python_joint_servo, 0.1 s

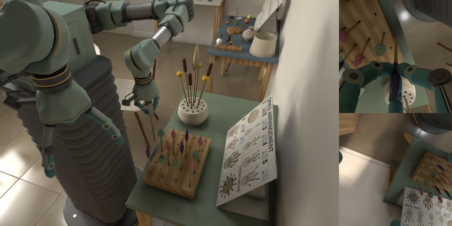R joints 118 53 -92 107 -115 131 100, 431 -283 497, 0 0 -100, 0 100 0, 142, tips 0 -82 147, 71 41 147, -71 41 147. L joints 100 20 -107 122 -116 95 -94, 374 68 284, -1 10 -99, -97 -25 -2, 8, tips 0 11 146, 10 -6 146, -11 -6 146. Torso joints 480. Base. Camera 761 -485 862, -36 66 -66, 89 45 -4
right.servo_j([2.059, 0.923, -1.611, 1.873, -2.007, 2.280, 1.738])
right.gripper.move(0.142)
right.move_thumb(0.000, -0.082, 0.147)
right.move_index(0.071, 0.041, 0.147)
right.move_middle(-0.071, 0.041, 0.147)
left.servo_j([1.745, 0.348, -1.863, 2.130, -2.032, 1.657, -1.637])
left.gripper.move(0.008)
left.move_thumb(0.000, 0.011, 0.146)
left.move_index(0.010, -0.006, 0.146)
left.move_middle(-0.011, -0.006, 0.146)
torso.move(0.480)
base.move(0.000, 0.000, 0.000)

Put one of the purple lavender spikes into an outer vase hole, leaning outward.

right.servo_j([2.059, 0.923, -1.612, 1.872, -2.007, 2.279, 1.736])
left.servo_j([1.816, 0.440, -1.951, 2.189, -2.061, 1.742, -1.577])
left.gripper.move(0.000)
left.move_thumb(0.000, 0.000, 0.140)
left.move_index(-0.004, 0.002, 0.137)
left.move_middle(0.003, 0.002, 0.137)
